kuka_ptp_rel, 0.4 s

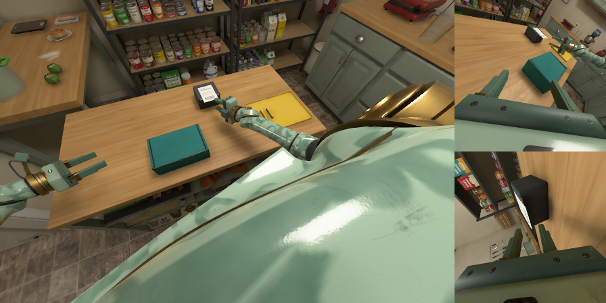R joints 7 32 -17 85 0 -9 -46, 561 -332 90, 95 12 -27, -28 7 -96, 34. L joints 54 43 -72 62 -48 62 -100, 541 191 146, 23 -90 -36, -89 -35 30, 86. Torso joints 454. Base. Camera 85 -39 623, 39 -29 -88, -59 -80 0

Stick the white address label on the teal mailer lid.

R: PTP_REL {A1 3.42, A2 -9.69, A3 7.70, A4 -14.49, A5 -12.79, A6 20.33, A7 -11.59}
R: GRIP(34.4)
L: PTP_REL {A1 0.00, A2 0.02, A3 -0.01, A4 0.09, A5 0.00, A6 -0.08, A7 0.06}
